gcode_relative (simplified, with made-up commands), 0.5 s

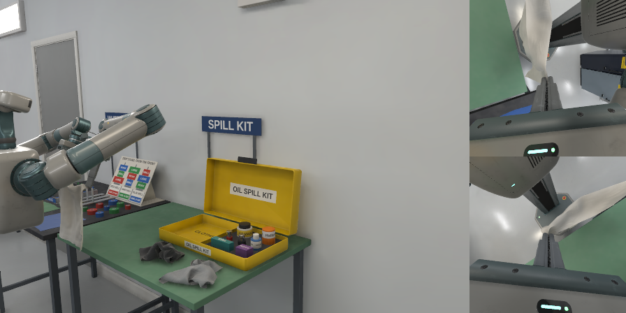R 339 -59 321, -43 0 -90, 64 71 -30, 2. L 338 188 320, -42 0 -91, -91 0 42, 3. Base. Camera -453 -1617 697, 73 66 -16, 67 -74 -1

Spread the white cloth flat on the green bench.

T1 G91 G1 X0.0 Y0.0 Z0.0 A0.0 B0.0 C0.0 S0.0
T2 G91 G1 X0.0 Y0.0 Z0.0 A0.0 B0.0 C0.0 S3.3
